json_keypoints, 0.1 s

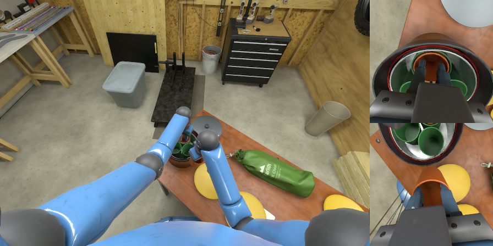R 410 -60 235, 16 8 -98, 48 -88 0, 37. L 591 6 109, 1 0 -100, -42 -91 0, 25. Base. Head 0 54. Camera 104 0 927, 59 0 -81, 0 -100 0
{"right": {"points": [391.0, -70.2, 353.3, 396.1, -35.4, 235.0, 423.5, -85.3, 235.3]}, "left": {"points": [590.1, 6.0, 229.4, 581.5, -14.4, 109.3, 600.4, 26.4, 109.4]}, "base": [0.0, 0.0, 0.000], "head": [0.000, 0.942]}

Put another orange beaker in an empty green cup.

{"right": {"points": [391.2, -69.2, 353.9, 395.6, -33.2, 235.7, 424.5, -85.6, 236.0]}, "left": {"points": [589.5, 8.9, 260.0, 583.3, -6.0, 140.0, 597.1, 23.9, 140.1]}, "base": [0.1, 0.0, 0.000]}
